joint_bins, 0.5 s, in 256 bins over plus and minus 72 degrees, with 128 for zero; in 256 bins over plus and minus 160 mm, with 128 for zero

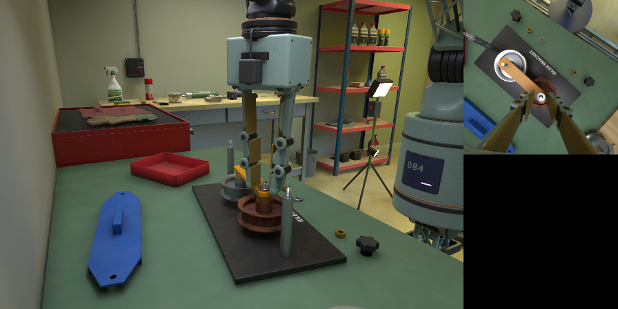R joints -9 42 98 0 41 -15, 825 125 119, 0 0 -100, -41 91 0, 37. Torso joints 160. Camera 1119 573 314, -43 -86 -28, -89 45 0

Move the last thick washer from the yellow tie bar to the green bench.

128 128 128 128 128 128 0 128
